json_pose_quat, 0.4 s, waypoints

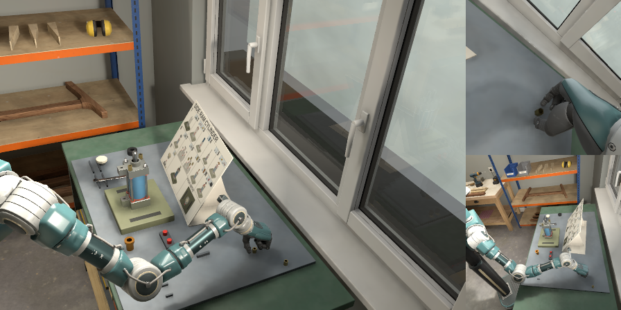R 547 -569 811, 0 -1 -100, 76 -65 0, 14, tips 15 26 125, 15 67 125, 7 44 74, -10 40 66, -22 39 59. Base. Camera -525 -883 1920, 77 30 -56, 40 -92 6
{"arm": {"position": [0.547, -0.569, 0.811], "rotation": [0.003, 0.908, 0.419, -0.001], "gripper": 0.014, "thumb": [0.015, 0.026, 0.125], "index": [0.015, 0.067, 0.125], "middle": [0.007, 0.044, 0.074], "ring": [-0.010, 0.040, 0.066], "little": [-0.022, 0.039, 0.059]}, "base": [0.000, 0.000, 0.000]}

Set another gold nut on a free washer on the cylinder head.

{"arm": {"position": [0.547, -0.569, 0.808], "gripper": 0.007, "thumb": [0.015, 0.032, 0.125], "index": [0.015, 0.063, 0.125], "little": [-0.021, 0.039, 0.059]}}
